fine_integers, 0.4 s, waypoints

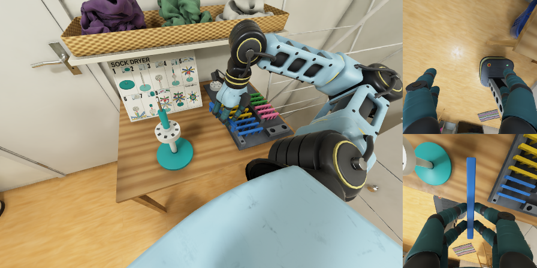R 300 -300 238, 2 2 -100, -3 -100 -3, 6, tips 18 -10 130, 19 12 131, -19 12 130, -19 -11 130. L 353 378 237, 0 0 -100, 0 -100 0, 112, tips 19 66 131, 19 -66 131, -19 -66 131, -19 66 131. Base. Head -38 54. Camera 109 -45 572, 46 -36 -81, -62 -79 0
30016,-30017,23843,-31161,440,-291,579,1837,-976,13030,1857,1222,13067,-1857,1161,13047,-1857,-1053,12994,35341,37802,23655,31410,14,-29,11170,1856,6611,13104,1857,-6614,13101,-1857,-6613,13101,-1857,6613,13101,0,0,0,-6625,9428

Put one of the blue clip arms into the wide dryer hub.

30600,-26350,26100,-30538,-6597,-368,0,1836,611,12252,1857,-1370,11666,-1857,-1238,11747,-1857,1234,11703,35376,37866,23628,31403,15,-17,11170,1856,6610,13104,1857,-6614,13101,-1857,-6613,13101,-1857,6613,13101,-12,40,5,-6539,9416
